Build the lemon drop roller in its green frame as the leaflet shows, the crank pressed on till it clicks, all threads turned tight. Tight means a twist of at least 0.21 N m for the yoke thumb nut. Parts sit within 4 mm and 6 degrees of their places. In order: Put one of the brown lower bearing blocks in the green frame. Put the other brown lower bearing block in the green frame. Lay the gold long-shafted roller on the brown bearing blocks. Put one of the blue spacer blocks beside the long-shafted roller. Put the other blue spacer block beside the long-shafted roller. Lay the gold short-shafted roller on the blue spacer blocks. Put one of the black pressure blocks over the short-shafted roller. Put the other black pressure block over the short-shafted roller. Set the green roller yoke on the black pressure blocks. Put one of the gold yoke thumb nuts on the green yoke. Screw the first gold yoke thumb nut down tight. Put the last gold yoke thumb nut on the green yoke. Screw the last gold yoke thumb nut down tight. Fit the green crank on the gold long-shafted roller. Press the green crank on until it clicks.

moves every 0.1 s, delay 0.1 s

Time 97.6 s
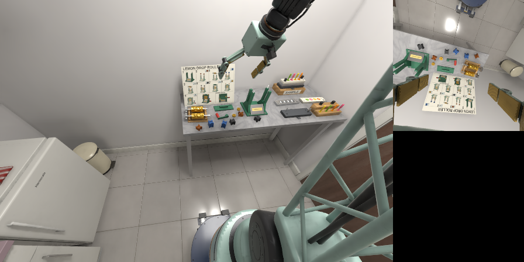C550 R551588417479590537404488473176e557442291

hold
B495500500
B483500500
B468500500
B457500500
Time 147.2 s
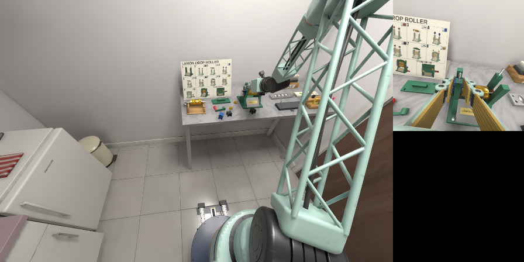C550 R597648486489559580599501514031e590493367

hold
hold
hold
hold
R500496493500500500507
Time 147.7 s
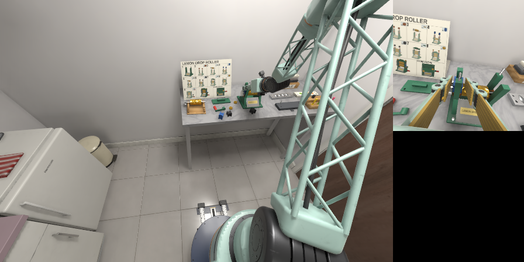C550 R597649486489560579599501514043e590493367

R501490485
R503482473
R503479466500500501500
R494485465500503503500
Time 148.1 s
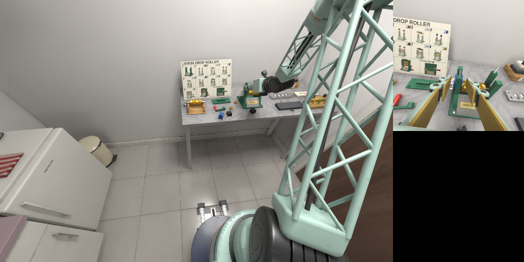C550 R598642476489559580599501513050e591486360

R482497468499507505500
R469509472499511506500
R462516473499513507500
R457520474498513506500
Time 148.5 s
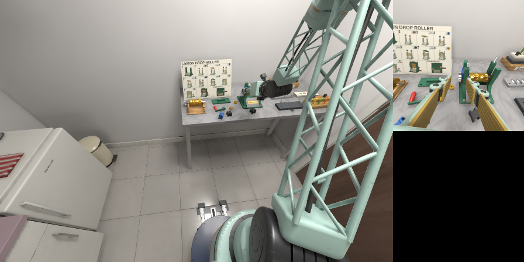C549 R587644463495559581600510499050e581482358

R456521474498513504500
R457520474498512502500
R457521474498511500500
R459520474497510498500
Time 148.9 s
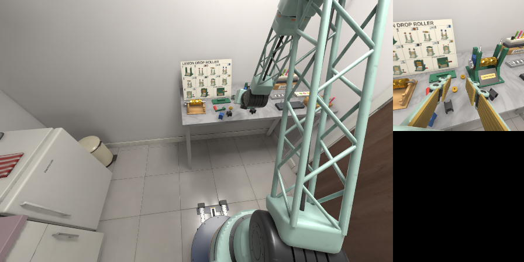C550 R569652451507560579597514481050e561485365

R460519475497510496500
R462517476498509495500
R462518477499508494500
R466516479499507494500
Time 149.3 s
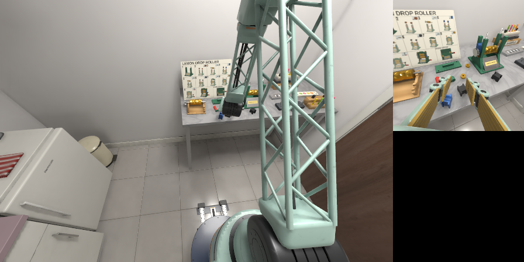C550 R553659440521561576595507468050e536490369

R471514482499506494500
R479510487499504495500
R486507493500503497500
R493504496
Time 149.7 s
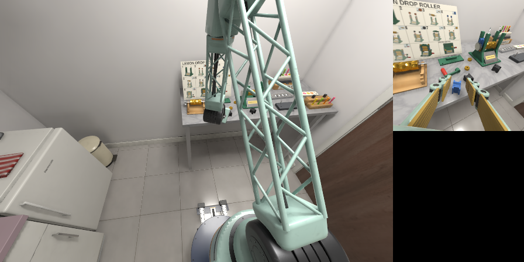C550 R543664434530559575593501462050e518495370

hold
hold
hold
hold
hold
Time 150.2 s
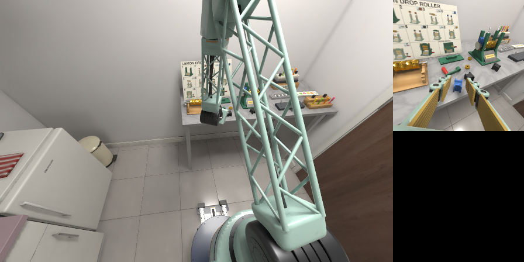C550 R543664434530559575592501462050e517496371

hold
R500500500500500499500
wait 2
R501504502
R502509504
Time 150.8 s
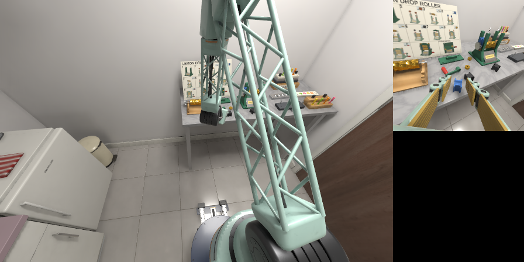C550 R543664434531559575592500462050e517497371

R504515507
R505517509
R504515509
R502509506
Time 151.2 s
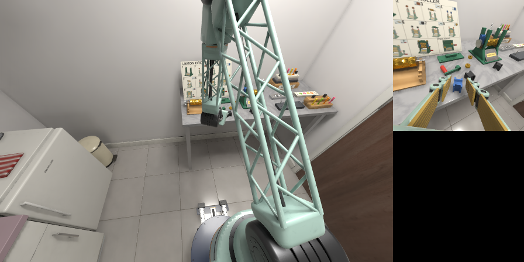C550 R544671437531559574592500462050e518503376

hold
R500501500
hold
R500500500499500500500
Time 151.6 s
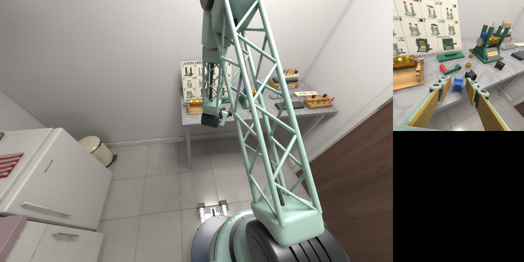C550 R545672438531559575592500462050e518504378

hold
hold
R500500500500500500469
hold
hold
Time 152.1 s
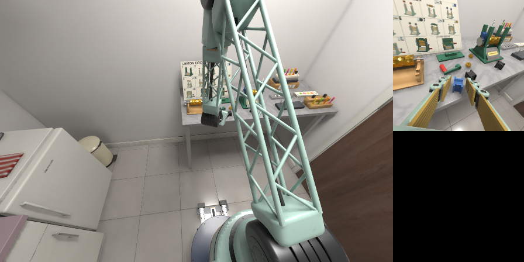C550 R545672438531560574592500462050e518504377

hold
hold
hold
hold
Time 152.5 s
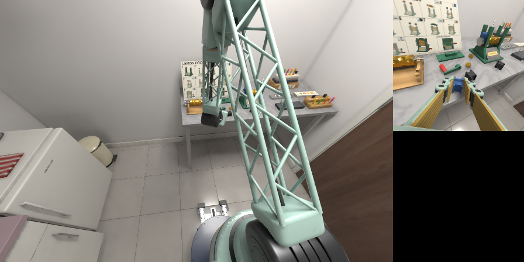C550 R545672438531560574592500462029e518504377

hold
R500495500
R502488501
R508480503500499502500
R516475507500498505500
R527471512501497508500
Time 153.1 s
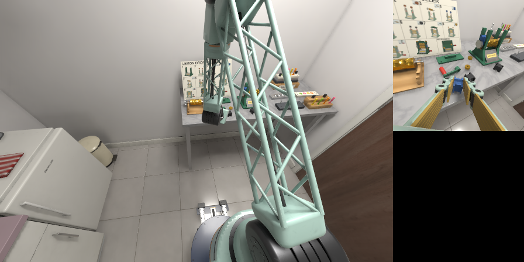C550 R547666439529560574593501462029e525496372

R535470516502496510500
R540470518503495510500
R541470517504495509500
R540470517504495508500
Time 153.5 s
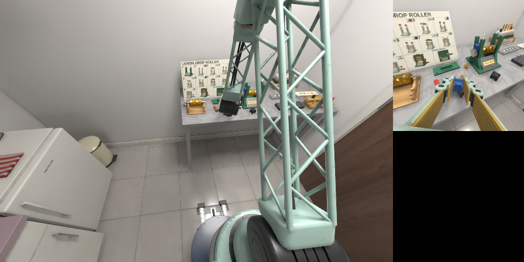C550 R559655445519561577593512466029e544486366

R540470518504495507500
R540470518504495505500
R540470517504495504500
R540469518504494502500
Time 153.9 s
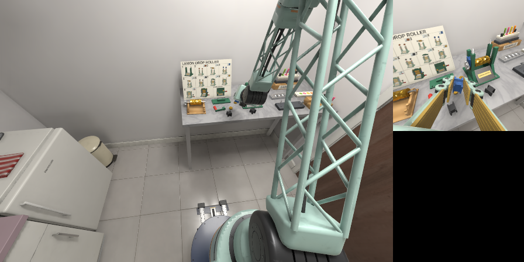C550 R578641454507558581594524475029e570476355

R540470517503493501500
R539471518503493499500
R539471518503493498500
R539474521502491496500
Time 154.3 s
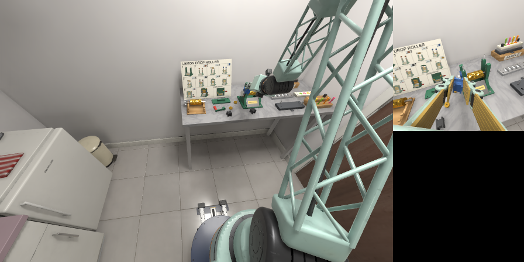C550 R595628462498556583596525486029e584472346

R539477523501490494500
R539483527500491493500
R538488530501493492500
R536495533501493492500
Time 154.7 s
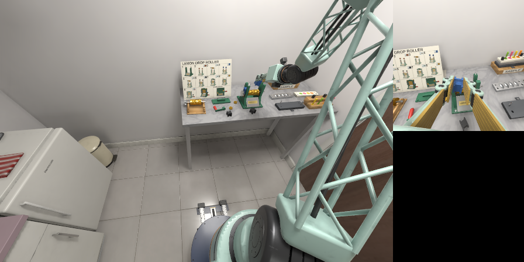C549 R613619473491556582599517500029e595474344

R532500534500493491500
R526503530499494491500
R518505524500495492500
R511503517501497494500
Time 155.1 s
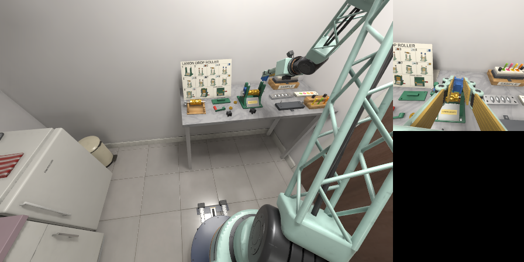C550 R626619486488559580599505511029e602481350

R506503511500499496500
R501501505
R499501502500500499500
R499500500
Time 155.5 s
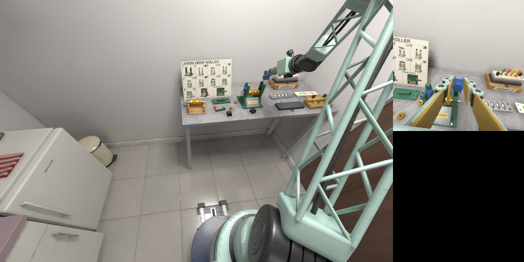C550 R628620490490560579599500513029e602483352

hold
hold
hold
hold
hold
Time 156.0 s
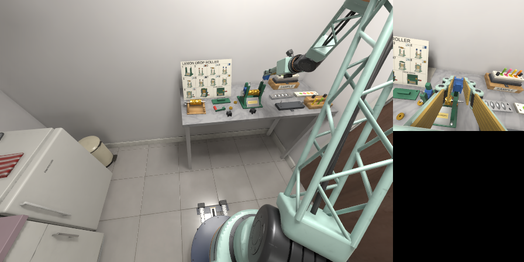C550 R628620490489560579599500513029e602483351

hold
R500504500
R500510500
R500517500
R500521500
R500521500
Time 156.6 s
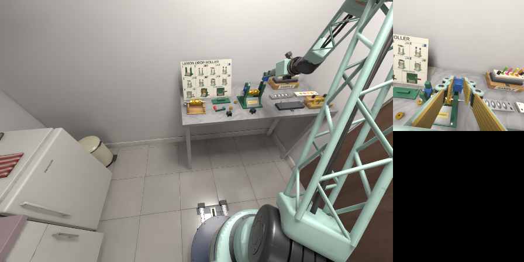C550 R628624490489560579599500513029e603485353

R500520500
R500525500499500499500
R500532500
R500535500
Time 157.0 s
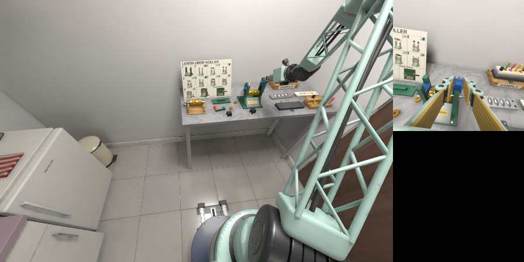C550 R628636490489560579599499514029e606492360

R500532500
R500522499
R500512499
hold
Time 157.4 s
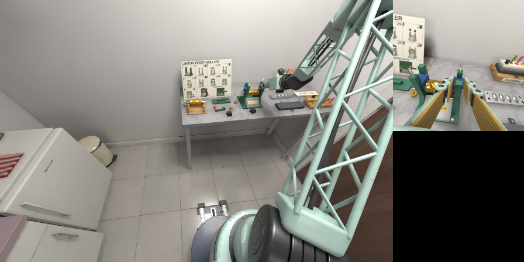C550 R628648490490560580599499513029e608499365

R499502500
hold
R500501500
R500501500500500501513
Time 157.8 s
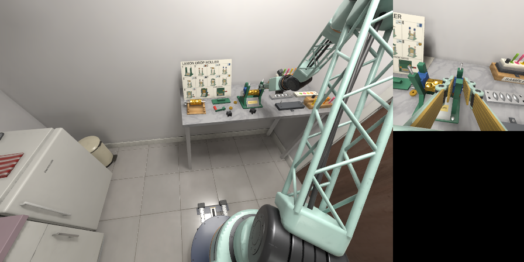C550 R628648490490560579599499513029e608499365

hold
hold
hold
hold
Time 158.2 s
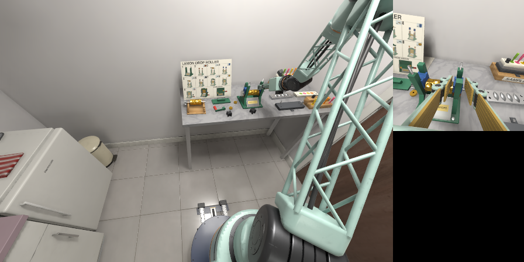C550 R628648490489560579599500513043e608499365

hold
R501496494500500500513
R502490485
R503482473
R501478467499499499500
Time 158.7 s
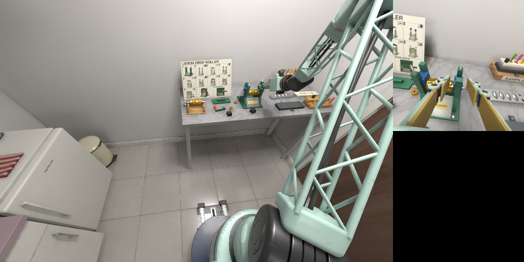C550 R628647487490560579599500513056e608497363

R490482469498498496500
R476490476496496492500
R462500484494493489500
R453506489492491487500
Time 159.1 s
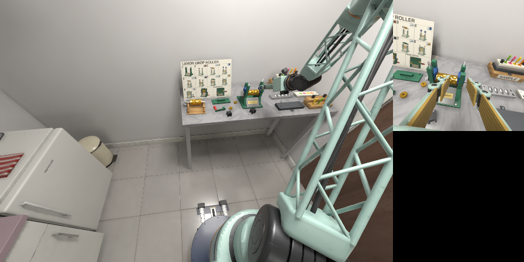C550 R623640473492563577598492517056e601484354

R450508492491491486500
R449508492491490486500
R450507491491489487500
R450508491491488488500
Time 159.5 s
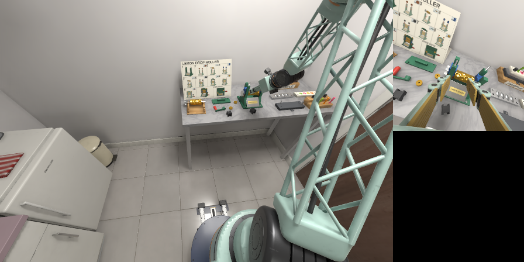C550 R604642470495571570592476530056e589480354

R451508492491488488500
R452507492492488489500
R451508493492487489500
R451508494492486490500
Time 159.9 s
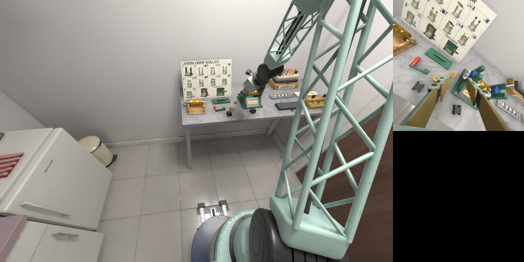C550 R581645465498580560578464551056e569477355

R451508496493487491500
R451508498493487491500
R449509501493486491500
R450510503494486491500
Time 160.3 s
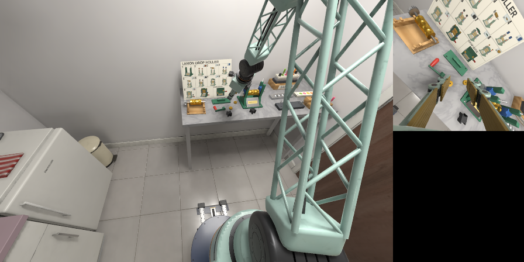C550 R560648464500586550560460569056e555477357

R449510504494486492500
R447510505494485492500
R447509508493484493500
R448509509493485494500
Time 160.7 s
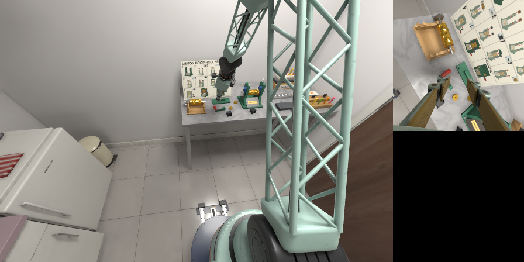C550 R538652467502591542537460584056e541482361

R447509510494485495500
R447508510494484496500
R450508510494485497500
R453507510495486498500
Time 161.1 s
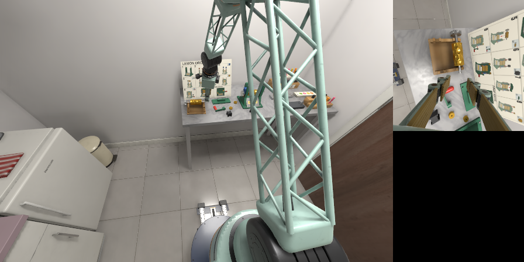C550 R518655470502594534517466593056e530487365

R460506508496488499500
R468505506497490500500
R479503504498493501500
R488501503499496501500
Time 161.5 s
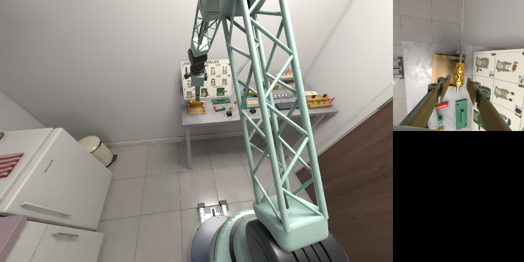C550 R499658473500597526497474596056e520494370

R495501501500498501500
hold
R500500500
hold
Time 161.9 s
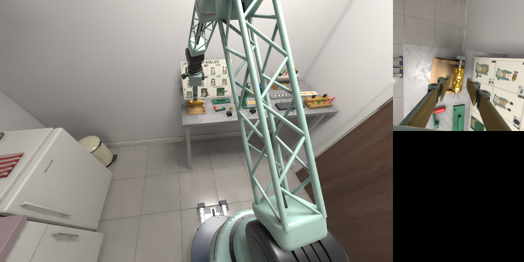C550 R496658474499597526494474596056e519495370

hold
hold
R501505501
R501511503
R500519505
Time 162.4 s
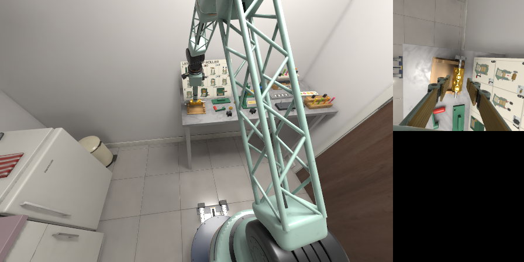C549 R496659474499597526494474596056e520495371

R500524506
R500524507
R500522506
R500515504
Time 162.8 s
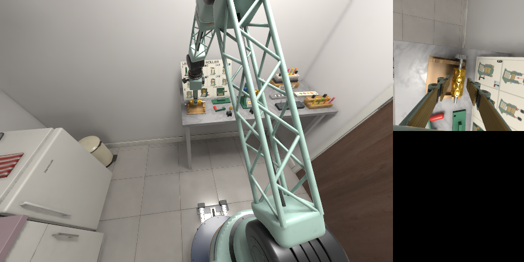C550 R497670477499597525494475597056e518503377

R500510502
R500504501
hold
hold
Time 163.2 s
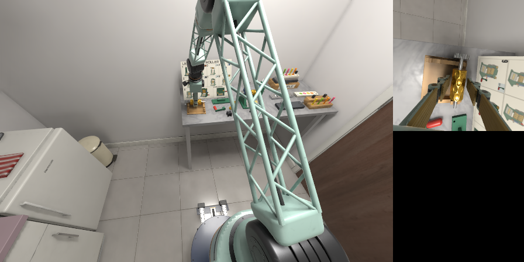C550 R497673478499597526494474597056e518505378

R500500500500500500478
hold
hold
hold
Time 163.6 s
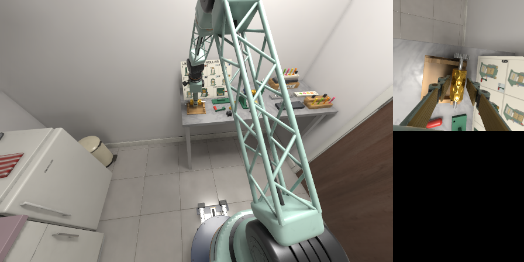C550 R497673478499597526494474597043e518505378

hold
hold
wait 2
R500493500
R500486500
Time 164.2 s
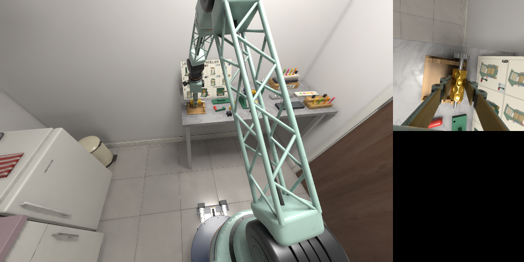C550 R497673478499597525494475597043e518505378

R503472501
R509463502
R524459502500499501500
R538464503500499501500
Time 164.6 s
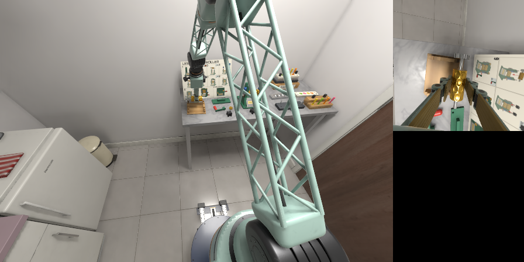C550 R502661478499597525494475597043e523498373

R548469504500499500500
R549473506
R549473504
R549471504
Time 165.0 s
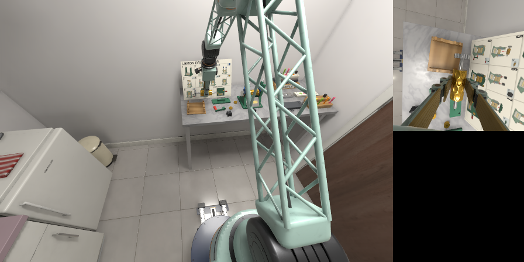C550 R522650480498597525492475597043e536492370

R548471505
R548473505
R548473505
R549471504501500499500
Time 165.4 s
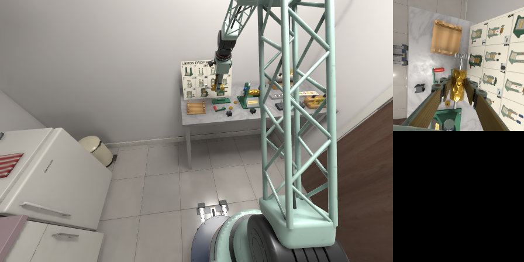C550 R543640483498597525492475597043e548487367

R548472504
R548473504502500499500
R548472505
R548472504502500500500
